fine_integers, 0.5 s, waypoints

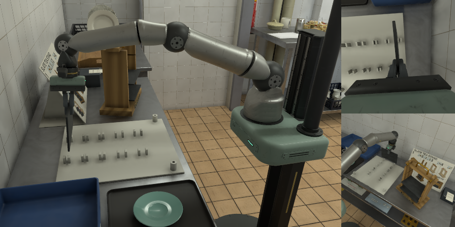R 760 -64 173, 7 20 -98, 100 -4 7, 6. Base. Camera 671 949 650, -24 -86 -45, -97 25 2
76011,-6354,17332,-21740,-21140,-2993,582,0,0,0

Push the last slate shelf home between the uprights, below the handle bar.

61291,-11384,25739,-22600,-21466,-6129,0,11,0,0
